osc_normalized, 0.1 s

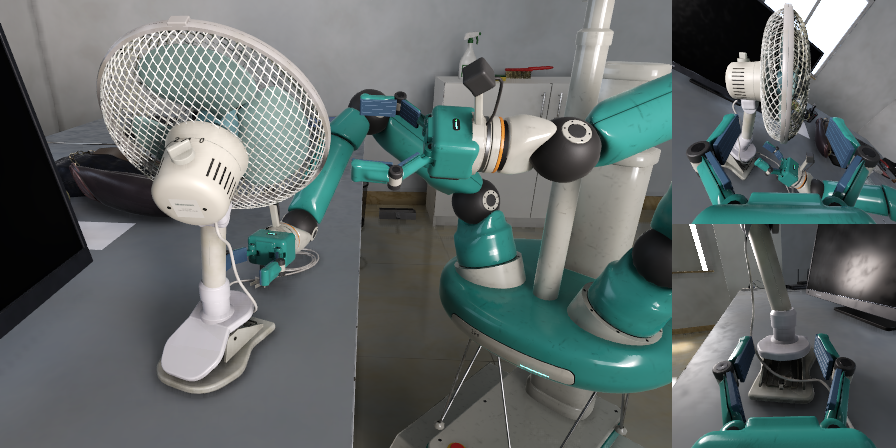R 687 -202 88, 86 51 8, 51 -86 0, 70. L 623 -19 317, 67 -74 5, -65 -56 52, 96. Camera 997 373 429, -61 -70 -38, -75 66 0

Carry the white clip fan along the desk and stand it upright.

[-0.028, -0.014, -0.002, 0.000, 0.000, 0.000, -0.47, -0.019, 0.026, 0.001, 0.000, 0.000, 0.000, -1.00]
